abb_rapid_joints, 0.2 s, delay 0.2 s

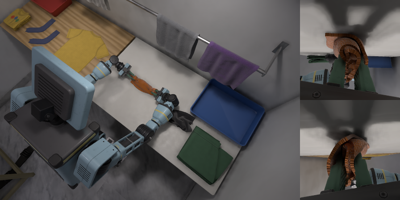R joints 67 11 -11 43 75 -87 -103, 614 -142 38, 4 86 -51, -98 -5 -17, 15. L joints 66 3 -11 46 69 -82 -98, 617 59 38, 5 -86 -51, 98 -5 17, 14. Torso joints 446. Base. Camera 213 -483 1267, 25 25 -94, 61 -79 -5
T_ROB_R: MoveAbsJ [66.6,10.9,-10.8,42.6,75.1,-86.7,-103.4], vmax, fine, tool0;
T_ROB_R: g_MoveTo 14.7;
T_ROB_L: MoveAbsJ [65.6,2.9,-11.0,45.6,68.6,-81.5,-98.1], vmax, fine, tool0;
T_ROB_L: g_MoveTo 14.1;
Set_torso [446.5];
Set_base [0.0,0.0,0.0];

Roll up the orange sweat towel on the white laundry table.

T_ROB_R: MoveAbsJ [66.1,11.6,-11.6,43.7,74.9,-86.6,-116.3], vmax, fine, tool0;
T_ROB_R: g_MoveTo 10.2;
T_ROB_L: MoveAbsJ [65.3,3.8,-12.4,46.4,68.7,-81.4,-110.6], vmax, fine, tool0;
T_ROB_L: g_MoveTo 9.8;
